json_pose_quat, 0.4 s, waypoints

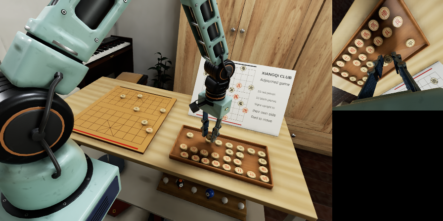R 462 -272 844, 13 -7 -99, 48 88 0, 29. Base. Camera -115 -260 1306, 80 23 -55, 32 -95 6
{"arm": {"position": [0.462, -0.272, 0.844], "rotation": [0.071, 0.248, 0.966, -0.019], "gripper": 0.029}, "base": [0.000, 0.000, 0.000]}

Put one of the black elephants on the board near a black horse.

{"arm": {"position": [0.515, -0.116, 0.855], "rotation": [0.069, 0.248, 0.966, -0.019], "gripper": 0.000}}
